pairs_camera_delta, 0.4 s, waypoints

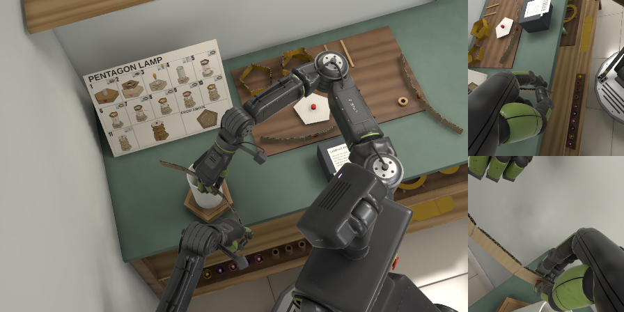R -53 88 1641, 1 52 86, -74 58 -34, 0, tips 14 38 124, 23 52 126, 5 53 125, -10 43 56, -22 42 51. L -5 243 1550, -1 61 79, -58 64 -50, 0, tips 32 -78 94, 29 -110 121, 6 -40 64, -10 -37 58, -22 -37 55. Base. Camera 1740, -9 -46 -88

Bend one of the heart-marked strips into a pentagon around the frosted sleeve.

R: position x=+0 y=+0 z=+0 thumb thumb_x=+1 thumb_y=+16 thumb_z=-6 index index_x=-1 index_y=-8 index_z=-4 middle middle_x=+0 middle_y=-7 middle_z=-3 ring ring_x=+0 ring_y=+0 ring_z=+0 little little_x=+0 little_y=+0 little_z=+0 | L: position x=-86 y=+18 z=+0 rotation rx=+0.0 ry=-0.1 rz=+0.1 thumb thumb_x=+1 thumb_y=+0 thumb_z=+0 index index_x=+0 index_y=+0 index_z=+1 middle middle_x=+0 middle_y=+1 middle_z=+0 ring ring_x=+0 ring_y=+0 ring_z=+0 little little_x=+0 little_y=+0 little_z=+0 | base forward=+0 left=+0 turn_left=+0.0
